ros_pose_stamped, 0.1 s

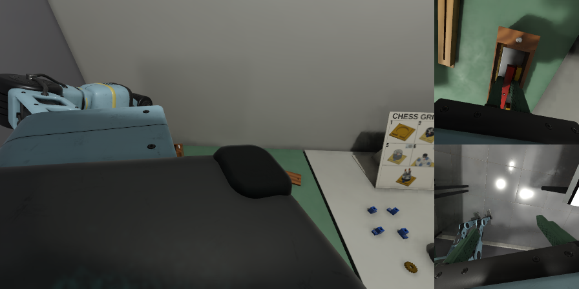R 350 -508 434, 0 0 -100, 0 -100 0, 110. L 25 739 95, 0 0 -100, 32 95 0, 16. Base. Head 70 40. Camera 77 80 625, 26 72 -64, 94 -34 0
right_pose: {position: {x: 0.3504, y: -0.5077, z: 0.4338}, orientation: {x: 1.000, y: -0.001, z: 0.001, w: 0.001}}
right_gripper: {position: 0.1100}
left_pose: {position: {x: 0.0251, y: 0.7394, z: 0.0954}, orientation: {x: 0.162, y: 0.987, z: -0.002, w: 0.002}}
left_gripper: {position: 0.0160}
base: {forward: 0.0000, left: 0.0000, turn_left: 0.000}
head: {pan: 1.220, tilt: 0.700}

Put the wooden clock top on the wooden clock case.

right_pose: {position: {x: 0.3503, y: -0.5081, z: 0.4340}, orientation: {x: 1.000, y: -0.001, z: 0.001, w: 0.001}}
left_pose: {position: {x: 0.0251, y: 0.7394, z: 0.1034}, orientation: {x: 0.162, y: 0.987, z: -0.001, w: 0.002}}
left_gripper: {position: 0.0260}
base: {forward: 0.0001, left: -0.0001, turn_left: 0.000}
